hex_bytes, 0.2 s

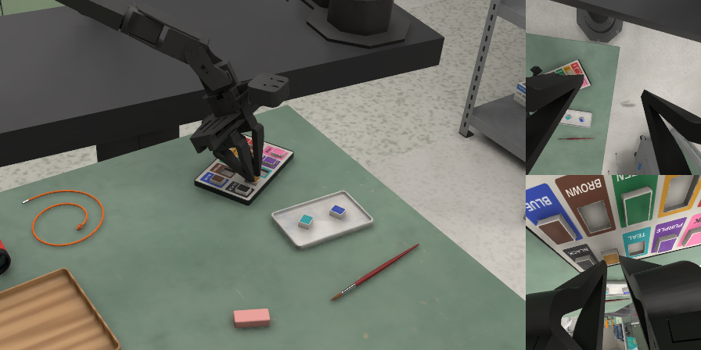R 22 693 930, 44 87 -24, 47 0 88, 15. L 94 482 1117, -4 100 8, 90 0 44, 66. Camera 719, 3 60 80, 100 -5 0

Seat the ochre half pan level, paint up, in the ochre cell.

80B7FD7FD80E80E7FAED9800800800800800800000
